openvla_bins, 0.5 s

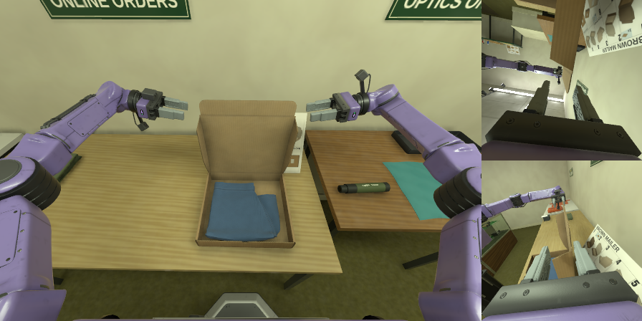R 233 -158 577, -98 12 17, 2 -75 67, 46. L -193 -165 583, 98 15 14, 2 -75 66, 46. Base. Head 0 48. Camera 729, 0 -67 -74

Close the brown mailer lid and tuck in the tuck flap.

128 127 126 128 128 128 125 128 126 126 128 128 128 126 128 128 128 128 128
